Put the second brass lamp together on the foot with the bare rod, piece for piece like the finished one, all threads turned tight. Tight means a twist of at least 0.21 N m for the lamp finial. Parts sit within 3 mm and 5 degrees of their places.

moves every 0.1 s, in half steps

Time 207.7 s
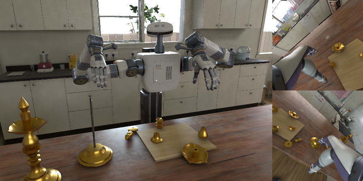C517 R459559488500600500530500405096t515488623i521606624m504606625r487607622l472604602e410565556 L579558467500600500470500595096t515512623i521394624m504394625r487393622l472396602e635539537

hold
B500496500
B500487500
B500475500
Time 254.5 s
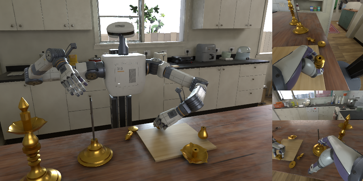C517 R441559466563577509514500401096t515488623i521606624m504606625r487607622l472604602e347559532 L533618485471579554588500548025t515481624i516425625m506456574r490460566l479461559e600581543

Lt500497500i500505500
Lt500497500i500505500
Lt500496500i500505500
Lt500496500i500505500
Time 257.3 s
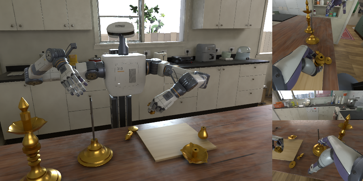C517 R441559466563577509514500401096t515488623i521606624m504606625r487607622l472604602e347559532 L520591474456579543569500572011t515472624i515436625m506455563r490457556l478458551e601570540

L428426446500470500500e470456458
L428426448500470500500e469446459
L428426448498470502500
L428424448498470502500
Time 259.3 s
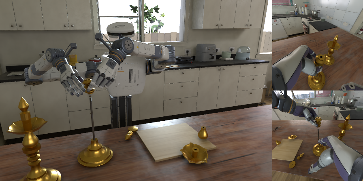C517 R441559466563577509514500401096t515488623i521606624m504606625r487607622l472604602e347559532 L458549427438579495492499600011t515472624i515436625m506455563r490457556l478458551e543529513

L502500500498500500500
L500500500
hold
L500498502500500502500
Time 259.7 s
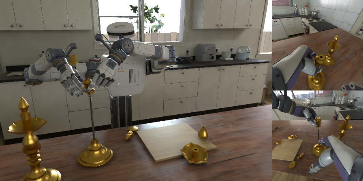C517 R441559466563577509514500401096t515488623i521606624m504606625r487607622l472604602e347559532 L458550427438578495492500600011t515472624i515436625m506455563r490457556l478458551e543530513

L502504502497500509500
L502512502497500517500
L504516501496500521500
L504516501496500521500
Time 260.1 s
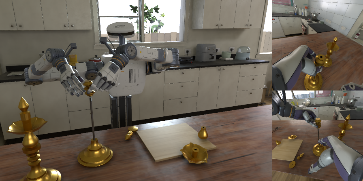C517 R441559466563577509514500401096t515488623i521606624m504606625r487607622l472604602e347559532 L458552427430571493491501600011t515472624i515436625m506455563r490457556l478458551e548533512

L502512502496500515500
L500510502
L498506502
L498508502
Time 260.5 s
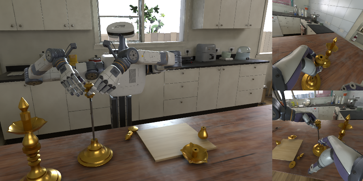C517 R441559466563577509514500401096t515488623i521606624m504606625r487607622l472604602e347559532 L458554427427568492491502600011t515472624i515436625m506455563r490457556l478458551e551536512

L500508500
L502508500
hold
hold
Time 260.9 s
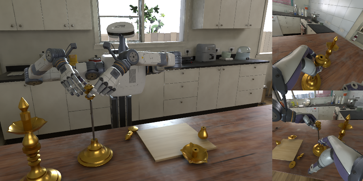C517 R441559466563577509514500401096t515488623i521606624m504606625r487607622l472604602e347559532 L458555427427568492491502600011t515471624i515436625m506455563r490457556l478458551e552536512

hold
hold
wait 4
L500518502
L500540502e508512499
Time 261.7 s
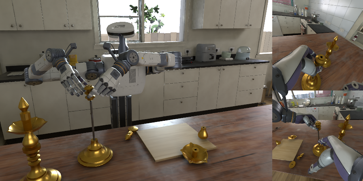C517 R441559466563577509514500401096t515488623i521606624m504606625r487607622l472604602e347559532 L458557427427568492491502600011t515471624i515436625m506455563r490457556l478458551e552537512

L500568500e510522496
L500580500e509530494
L500600500e509542494
L498612500
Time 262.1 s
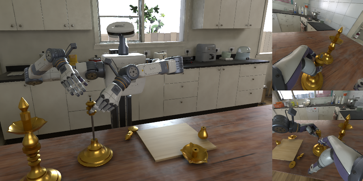C517 R441560466563577509514500401096t515488623i521606624m504606625r487607622l472604602e347559532 L458575427427568492491502600011t515471624i515436625m506455563r490457556l478458551e554543511

L500616500
L500610502
L498592500e497548496
L498570502e495534497
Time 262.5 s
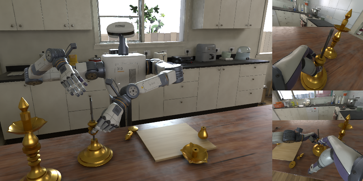C517 R441559466563577509514500401096t515488623i521606624m504606625r487607622l472604602e347559532 L458595427427568492491502600011t515472624i515436625m506455563r490457556l478458551e554554510

L500544502e498524498
L498532502t501481495i503519494e496516499
L498514500t500494499i501507499
Lt500501500i500499500
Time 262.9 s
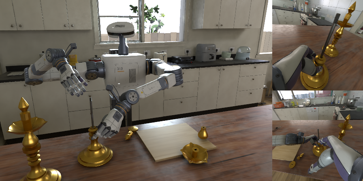C517 R441560466563577509514500401096t515488623i521606624m504606625r487607622l472604602e347559532 L458600427427568492491502600012t515472624i515435625m506455563r490457556l478458551e554557510

Lt500503500i500497500
Lt500505500i500496500
Lt500517500i500484500m500501505r500502504l501502502
Lt500517500i500482499m500501506r500501504l500502505
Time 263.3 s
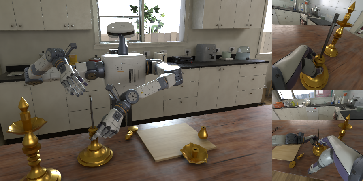C517 R441559466563577509514500401096t515488623i521606624m504606625r487607622l472604602e347559532 L458600427427568492491502600022t515479624i515428625m506455564r490458557l478459552e553557510

Lt500510500i500489500m500500506r500502507l500501504
Li500498500m500500506l500501503
Lm500500505r500500503l500500502
L502500498t500499500m500501504r500500502
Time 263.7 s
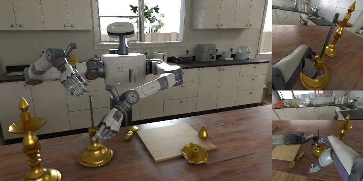C517 R441559466563577509514500401096t515488623i521606624m504606625r487607622l472604602e347559532 L458600427427568492491502600037t515489624i515417625m506456572r490459563l478461556e553557510

Li500501500r500500502l500500502
Lm500500501
Lr500500502l501500502
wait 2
L519484503
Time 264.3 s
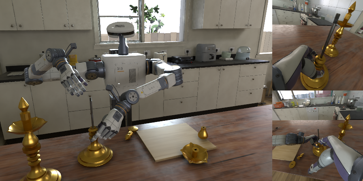C517 R441559466563577509514500401096t515488623i521606624m504606625r487607622l472604602e347559532 L458600427427568492491502600036t515488624i515418625m506456574r490459566l479460559e553557510

L539468505t500506500i500494500
L565452511t500507500i500493500
L575452524500500498500i500494500e573462526
L573474548499498496500e583472532
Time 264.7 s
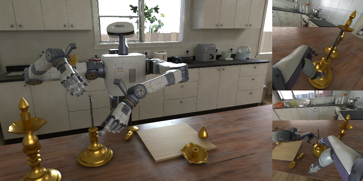C517 R441559466563577509514500401096t515488623i521606624m504606625r487607622l472604602e347559532 L469593429427568492491502600045t514494624i515412625m506456574r490459566l479460559e564552513

L564506574501496496500e586490538
L556530588501496494500
L554536590501496494500
L554538590501496494500
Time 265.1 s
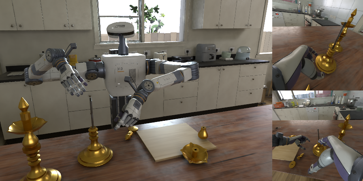C517 R441559466563577509514500401096t515488623i521606624m504606625r487607622l472604602e347559532 L481596445430571489488503599047t515495624i515411625m506456574r490459566l479460559e580553521

L553540592503496493500
L552538590503498493500e563518548
Re498498500 L550538591501498494500e560518553
L552540590501496494500
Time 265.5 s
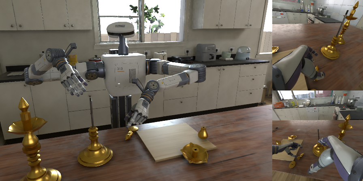C517 R441559466563577509514500401096t515488623i521606624m504606625r487607622l472604602e347559532 L492603463434574488485503599047t515495624i515411625m506456574r490459566l479460559e594558531

L552540590503496493500
L549536585503496493500
L544532578501496494500
L535528561501498496500e532510545
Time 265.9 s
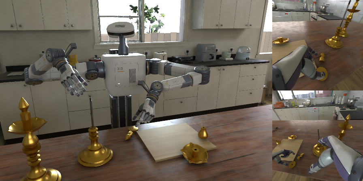C517 R441559466563577509514500401096t515488623i521606624m504606625r487607622l472604602e347559533 L502611480437577486482503598047t515495624i515411625m506456574r490459566l479460559e604564543

L524520543501498496500e524506532
L512510522e513498516
Le505498505
L502500500
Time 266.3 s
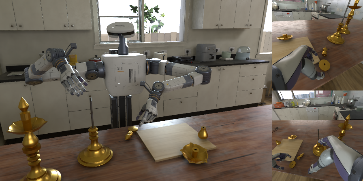C517 R441559466563577509514500401096t515488623i521606624m504606625r487607622l472604602e347559533 L505613486439578486481503598047t515495624i515411625m506456574r490459566l479460559e607564547

hold
hold
L487514498
L477530494t500497500i500501500
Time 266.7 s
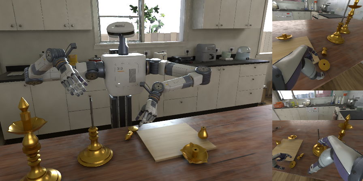C517 R441559466563577509514500401096t515488623i521606624m504606625r487607622l472604602e347559533 L504615486439578486481503598046t515495624i515411625m506456574r490459566l479460559e606565546

L472536493t500498500i500502500
L474534492
L477530496
L479524497
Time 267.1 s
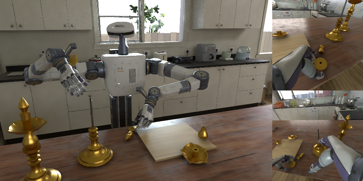C517 R441559466563577509514500401096t515488623i521606624m504606625r487607622l472604602e347559533 L499621484439578486481502598044t515493624i515413625m506456574r490459566l479460559e602571542

L487516498
hold
hold
Lt500494500i500505500
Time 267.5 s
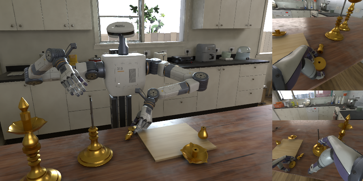C517 R441559466563577509514500401096t515488623i521606624m504606625r487607622l472604602e347559533 L498623484439578486481503598044t515493624i515413625m506456574r490459566l479460559e601573541

hold
Li500505500
Lt500496500i500505500
Lt500496500i500505500
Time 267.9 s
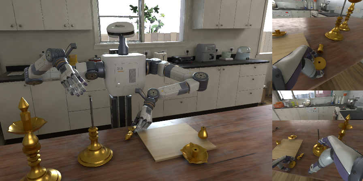C517 R441559466563577509514500401096t515488623i521606624m504606625r487607622l472604602e347559533 L498623484439578486481503598034t514487624i515420625m506456574r490459566l479460559e601573541

Li500505500
Lt501500500i500501500
Lt501490500i501511499m500500499r500500498l500500499
Lt502479497i503521496m500500497r500500497l500500497
Lt502472494i503528493
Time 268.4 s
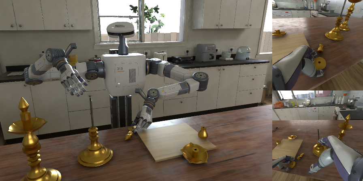C517 R441559466563577509514500401096t515488623i521606624m504606625r487607622l472604602e347559533 L498623484439578486481503598031t515485624i515423625m506456573r490459565l479460558e601573541

Lm500500497r500500497l501500498
Lt502470493i503529492m500500497r500500497l501499498
Lt502471493m500500497l501499498
Lm500500497r500500497l500500498
Lm500500497l500500498
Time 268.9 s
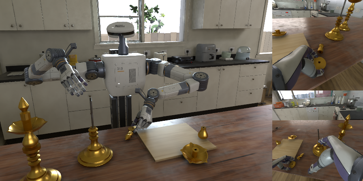C517 R441559466563577509514500401096t515488623i521606624m504606625r487607622l472604602e347559533 L498623484439578486481503598030t515484624i514423625m506456568r490459561l479460554e601573541

Lm500500497r500500497l500500498
hold
Lt501471493m500500497r499499498l500499498
hold
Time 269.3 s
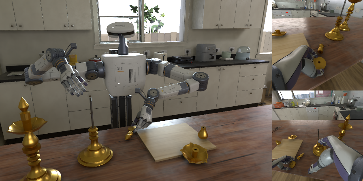C517 R441559466563577509514500401096t515488623i521606624m504606625r487607622l472604602e347559533 L498623484439578486481503598030t515484624i514423625m506456565r490459558l479459552e601573541

hold
L500496500m500499499r500499499l500499499
L500494500
L500488500
L500482500
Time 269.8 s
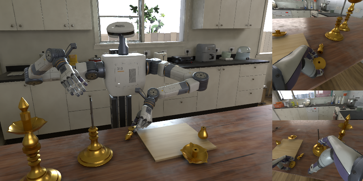C517 R441559466563577509514500401096t515488623i521606624m504606625r487607622l472604602e347559533 L498622484439578486481503598030t514484624i514423625m506455563r490458556l478458551e601573541

L500478500e504480497
L500476500e501478496
L500482500
hold
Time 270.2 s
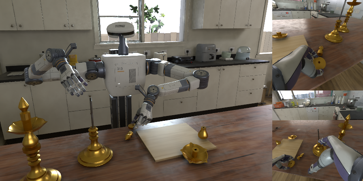C517 R441559466563577509514500401096t515488623i521606624m504606625r487607622l472604602e347559532 L498618484439578486481503598030t514484624i514423625m506455563r490458556l478458551e601570540

hold
hold
L500492500
L500482500500502500500
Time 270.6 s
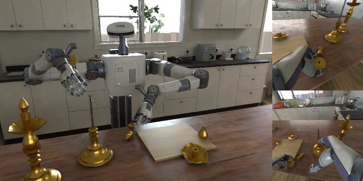C517 R441559466563577509514500401096t515488623i521606624m504606625r487607622l472604602e347559532 L498617484439578486481503598030t514484624i514423625m506455563r490458556l478458551e601569540

L500462500
L497444496
L486424480500502500500e491440481
Re502500500 L473410462e476424468
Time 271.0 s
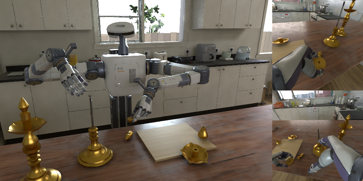C517 R441559466563577509514500401096t515488623i521606624m504606625r487607622l472604602e347559532 L496605481438578487483503598030t514484624i514423625m506455563r490458556l478458551e601562539

L463404448502504500500
L457404440
L457404436502504500500
L457404436e451434466
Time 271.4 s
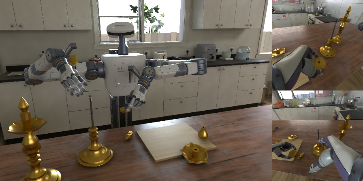C517 R441559466563577509514500401096t515488623i521606624m504606625r487607622l472604602e347559532 L488586470438578490485501599030t514484624i514423625m506455563r490458556l478458551e593548531

L457404436500504500500e446434469
L457406438e444442471
L457406438500502502500e443450473
L457404436500502502500e438458472
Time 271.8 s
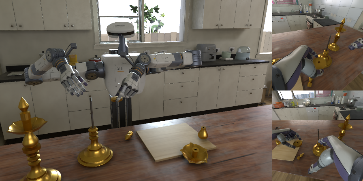C517 R441559466563577509514500401096t515488623i521606624m504606625r487607622l472604602e347559532 L479568457438578492487500599030t514484624i514423625m506455563r490458556l478458551e582536525

L457404436500502500500e435458475
L456406435500504500500e426464472
L452420431e418474470
L446438422500502500500e407488467
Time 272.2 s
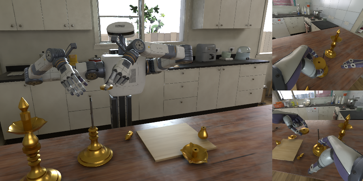C517 R441559466563577509514500401096t515488623i521606624m504606625r487607622l472604602e347559532 L470551444438578494490500599030t514484624i514423625m506455563r490458556l478458551e568529519

L441472417500502500500e400504464
L443506418500502500500e403520466
L456522433500502502500e420526473
L469522453
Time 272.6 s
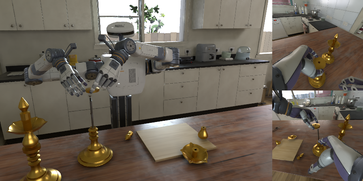C517 R440560466563577509514500401096t515488623i521606624m504606625r487607622l472604602e347559532 L460551429438578496492499600030t514484624i514423625m506455563r490458556l478458551e549532513

L485512474
hold
hold
hold
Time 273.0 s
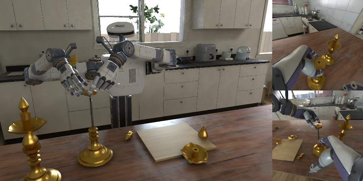C517 R441559466563577509514500401096t515488623i521606624m504606625r487607622l472604602e347559532 L458552427437578495492499600030t514484624i514423625m506455563r490458556l478458551e544533512

hold
L500504500
L500508500498500498500
L500510502
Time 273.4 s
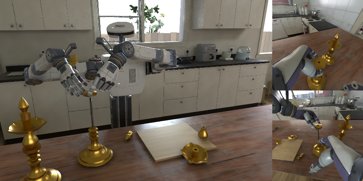C517 R441559466563577509514500401096t515488623i521606624m504606625r487607622l472604602e347559532 L458553427438578495492500600030t514484624i514423625m506455563r490458556l478458551e545534511

L502510502
L502508502
L500508500
L500506500
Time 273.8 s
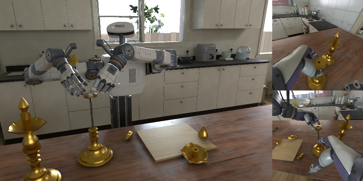C517 R441559466563577509514500401096t515488623i521606624m504606625r487607622l472604602e347559532 L459555427438578495492500600030t514484624i514423625m506455563r490458556l478458551e546535511

L500508500
L500508500
L500508500
hold
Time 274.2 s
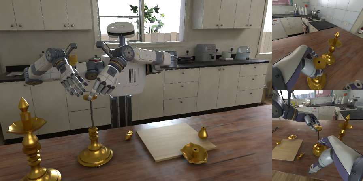C517 R441559466563577509514500401096t515488623i521606624m504606625r487607622l472604602e347559532 L458557427438578495492500600030t514484624i514423625m506455563r490458556l478458551e546535511

L500502502
hold
hold
L502498500
L502508500
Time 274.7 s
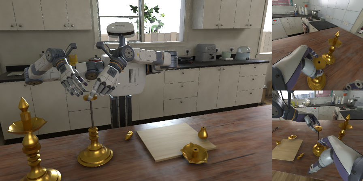C517 R441559466563577509514500401096t515488623i521606624m504606625r487607622l472604602e347559532 L458557427438578495492500600030t514484624i514423625m506455563r490458556l478458551e546536511

L502528500t504471493r500499499
L500550500
L500568500e511526496
L500582500e511530496
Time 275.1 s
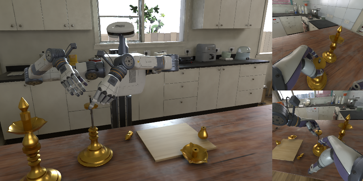C517 R441559466563577509514500401096t515488623i521606624m504606625r487607622l472604602e347559532 L459568427438578494492500600030t515484624i514423625m506455563r490457556l478458551e548540510

L500592502
L500590502
L500572500
L500552500
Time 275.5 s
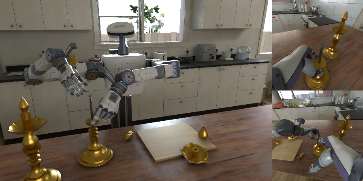C517 R441559466563577509514500401096t515488623i521606624m504606625r487607622l472604602e347559532 L459584427438578495492500600030t515484624i514423625m506455563r490457556l478458550e549548509

L500534502
L500520502t501485498i502515498
L500508500t499500500i500501500
Lt500502500i500498500
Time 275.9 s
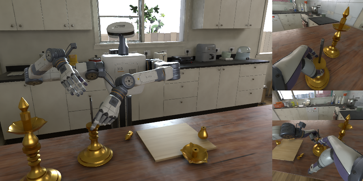C517 R441559466563577509514500401096t515488623i521606624m504606625r487607622l472604602e347559532 L459588427438578494492500600033t515486625i514422625m506455563r490457556l478458550e550550509

Lt500504500i500496500
L500500500t500509500i500490500m500501503r500501502l500501501
Lt500512500i500488500m500501507r500503503l501503503
Lt500507500i500493500m500502507r500502506l500501504
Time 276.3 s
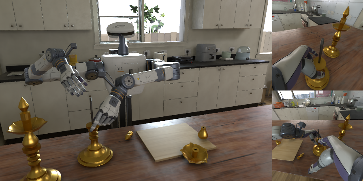C517 R441559466563577509514500401096t515488623i521606624m504606625r487607622l472604602e347559532 L459588427438578495492500600048t514496625i514411625m506456567r490459558l478460552e550550509

Li501498500m500500506r500501504l500501503
L504496499t501499500m500500505r500500503l500501506
L521482503r500500502
L543464505t500496500i500504500m500500503r500500505
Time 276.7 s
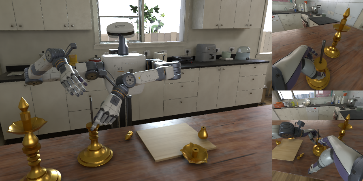C517 R441559466563577509514500401096t515488623i521606624m504606625r487607622l472604602e347559532 L460587427438578495492500600048t515496625i515411625m506457573r490460562l478461558e551550509

L572452508r500500504
L593452512500502500500t500496500
L609478518500504500500i500504500
L614506523500506502500t501489500i501512500m500500497r500500498l501500499
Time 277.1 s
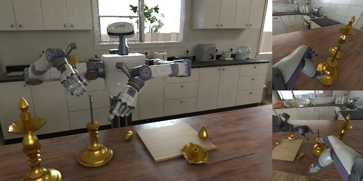C517 R441559466563577509514500401096t515488623i521606624m504606625r487607622l472604602e347559532 L480579430438578495493501600041t515492625i515416625m506457575r490460566l478461559e566547514

L614528527500508502500t500497500i500504500m500500499r499500500l501500500e599528544
L614532527501510504500t500502500i500496500r500500501e594530549
L614534527502508502500m500500502r500500501l500500501e586528554
L616534527502508502500e578538553
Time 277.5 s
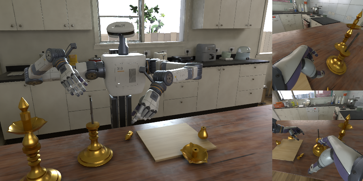C517 R441560466563577509514500401096t515488623i521606624m504606625r487607622l472604602e347559533 L502585436436577498498500600040t515491625i515415626m506457574r490460566l479461559e584553523

L616534527502508502500e573540558
L616534527500508502500e567538561
L614534527500508502500e559536561
L612530527500508502500e551538558
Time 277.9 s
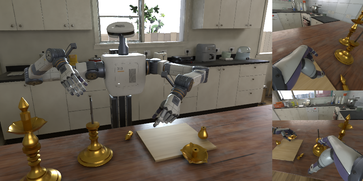C517 R441559466563577509514500401096t515488623i521606624m504606625r487607622l472604602e347559532 L525592441435576502503500600041t515492625i515415626m506457575r490460566l479461560e598560535

L612532527502508502500e544534557
L614532525502508502500e538530554
L614532525500508502500
L614534527500508502500
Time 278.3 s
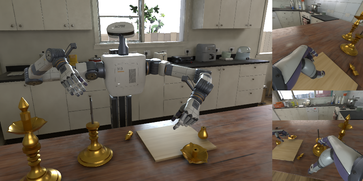C517 R441559466563577509514500401096t515488623i521606624m504606625r487607622l472604602e347559532 L548598447435575506508500600041t515492625i515415626m506457575r490460566l479461560e606567546

L614534527500508502500
L616532527500508502500
L614532527500508502500e513514526
L612534525502508502500
